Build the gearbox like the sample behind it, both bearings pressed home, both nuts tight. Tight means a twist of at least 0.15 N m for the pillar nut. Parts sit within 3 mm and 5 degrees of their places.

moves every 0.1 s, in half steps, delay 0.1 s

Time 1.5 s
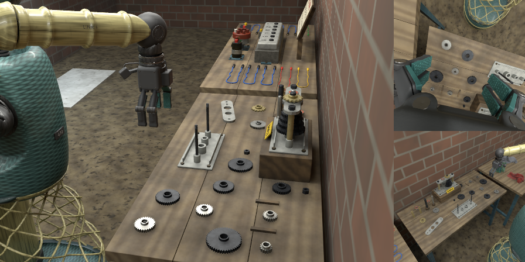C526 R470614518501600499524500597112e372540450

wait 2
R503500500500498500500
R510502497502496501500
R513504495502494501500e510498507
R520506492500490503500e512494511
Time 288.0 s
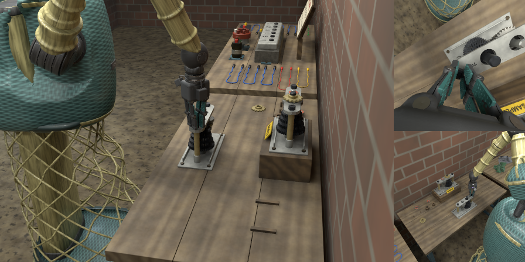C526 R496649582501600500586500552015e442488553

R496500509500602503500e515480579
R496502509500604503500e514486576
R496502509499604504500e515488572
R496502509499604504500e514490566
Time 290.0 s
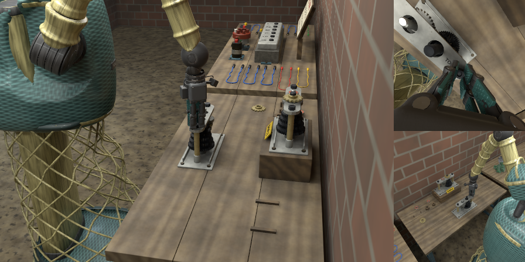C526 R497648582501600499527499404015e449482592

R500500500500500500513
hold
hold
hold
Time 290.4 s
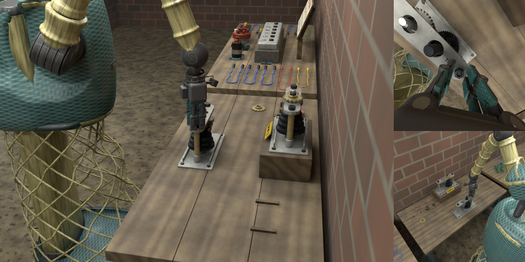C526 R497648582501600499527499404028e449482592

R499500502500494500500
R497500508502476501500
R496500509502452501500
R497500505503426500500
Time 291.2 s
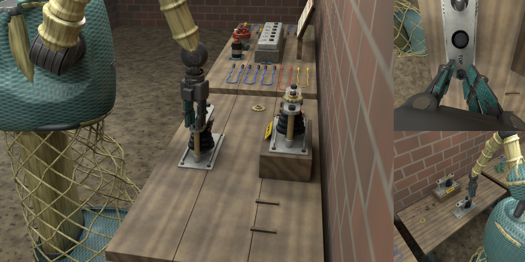C526 R496649583500600500590500456028e447482580

R499498502503396500500e486516419
R500498500501398498500e486518419
R501500498501398498500
R502500501501398498500
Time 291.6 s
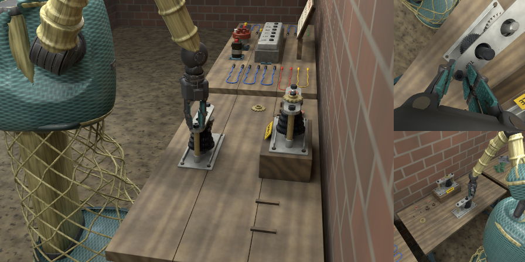C526 R496649583500600500597500524028e444485564

R502500501501398498500e485534414
R500500500500398500500
R498500499500398500500e485544411
R500498500501398498500
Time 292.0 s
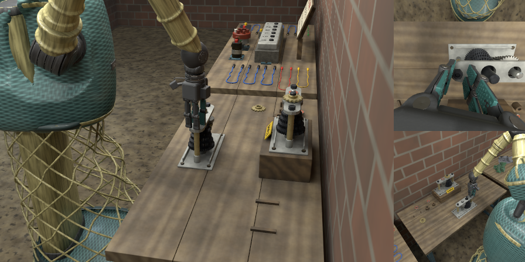C526 R496649583500600500542500591028e441492545

R500498500501398498500e486548419
R500500500501398498500
R502500501500398500500e490550434
R500500503500398500500
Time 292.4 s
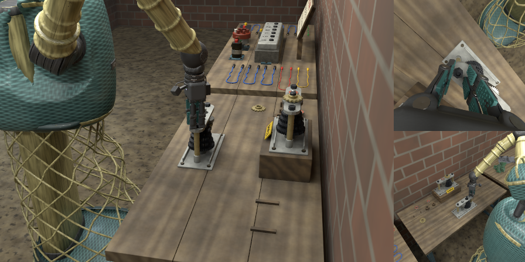C526 R496649583500600500465500594028e438503527

R499500502501398498500e489548446
R498500499501398498500
R500500500500398500500e492544455
R502498501500396500500
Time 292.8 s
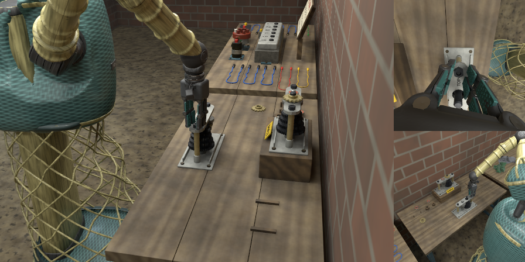C526 R496649583501600500409500541028e435513515

R499500502502396501500e494540464
R499500502501398498500
R500500500501398498500e496536470
R500500500500398500500
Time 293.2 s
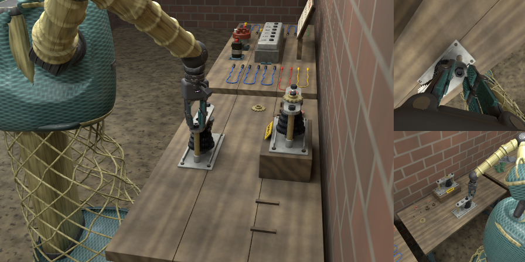C526 R496649583500600500407500464028e434522507

R502500501500398500500e497532476
R499500502500396500500
R500498500501396498500e494528481
R500498500501398498500
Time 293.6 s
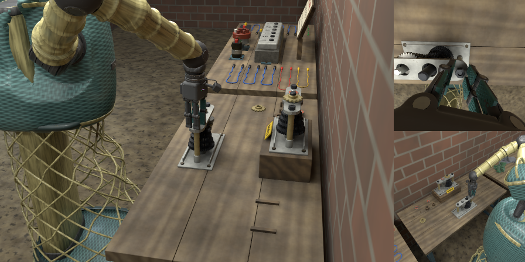C526 R496649583500600500461500408028e433529502

R499500502500404500500e497526483
R499502502500428500500
R502502501500456500500
R500500500500480500500
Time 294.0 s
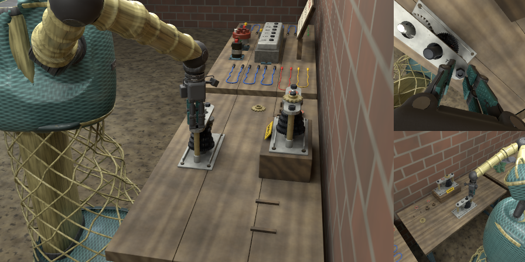C526 R496649583500600500518500402028e433534499

hold
hold
R500500500500500500472
hold
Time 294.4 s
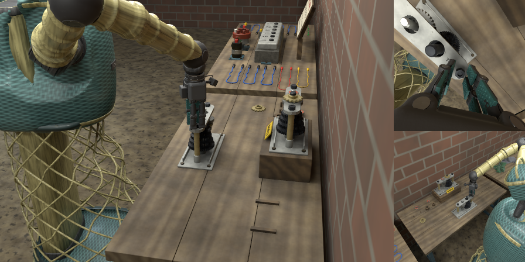C526 R496649583500600500527500404028e433534498

hold
hold
R499500504500506500500
R499500504500524500500
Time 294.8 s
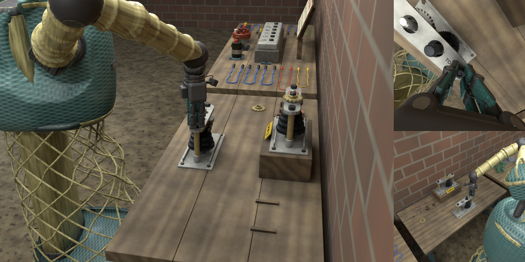C526 R496649583500600500527500404016e432534498

R499500504500548500500
R499500504500574500500e503488507
R499500504502594501500
R499500504502602501500e502476514
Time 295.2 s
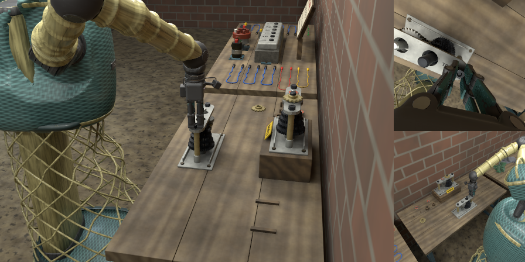C526 R496649583500600500484500401016e433532500

R499500504500604500500
R499500504499604502500e505472521
R499500504499604502500
R499500504500604500500e505470523
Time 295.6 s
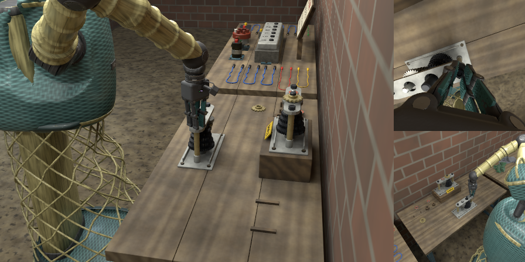C526 R496649583500600500419500442016e433526504

R498500506500604500500
R498500506499602502500e508466530
R498500506500604503500
R498500506500604503500e508462537
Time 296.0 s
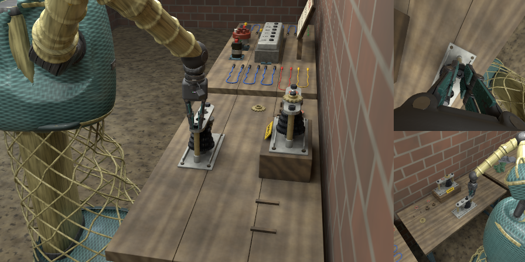C526 R496649583500600500400501507015e435519509

R498500506499604502500
R498500506499604502500e510458544
R498500506499602502500
R498500506502602501500e511456554
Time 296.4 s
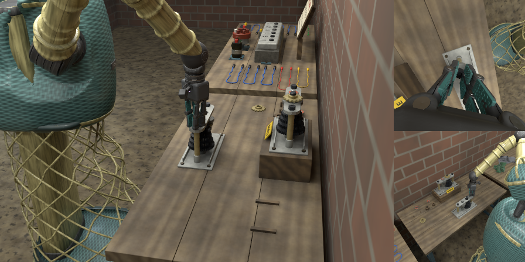C526 R496649583500600499442501581015e436510518

R497500508502604501500e512454560
R497500508499604502500e513454568
R497500508499604502500e514454574
R497500508499604502500e515454579
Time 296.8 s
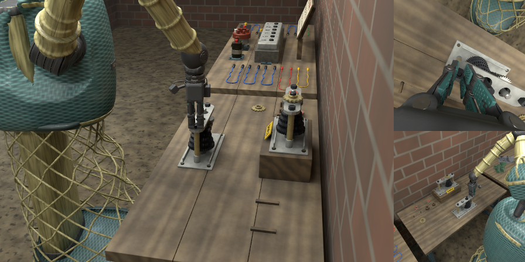C526 R496649583500600500506500600015e438500531

R497502508500604503500
R497502508500604503500
R496502509499604502500e517464590
R496502509499604502500e518470586
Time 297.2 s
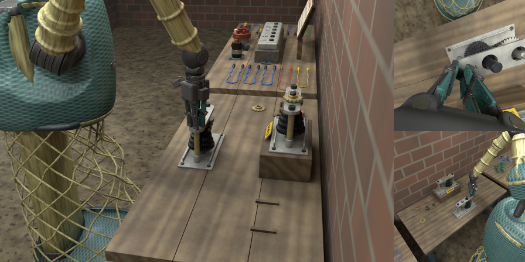C526 R496649582500600500575500566015e441490549

R496502509499604502500e519476584
R496502509500604503500
R496502509500602503500
R496502509500602503500
